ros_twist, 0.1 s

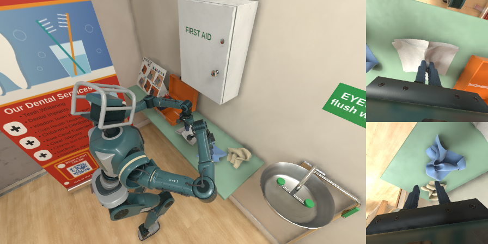R 453 -279 149, 30 -17 -94, 50 87 0, 39. L 490 2 66, -1 0 -100, 0 100 0, 8. Base. Camera -4 -684 935, 41 60 -69, 81 -59 -4

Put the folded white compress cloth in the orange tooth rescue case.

right_twist: {linear: {x: 0.000, y: 0.000, z: 0.000}, angular: {x: 0.00, y: 0.00, z: 0.00}}
right_gripper: {position: 0.039}
left_twist: {linear: {x: 0.001, y: -0.002, z: 0.108}, angular: {x: 0.00, y: 0.00, z: 0.00}}
left_gripper: {position: 0.004}
cmd_vel: {linear: {x: 0.000, y: 0.000}, angular: {z: 0.00}}
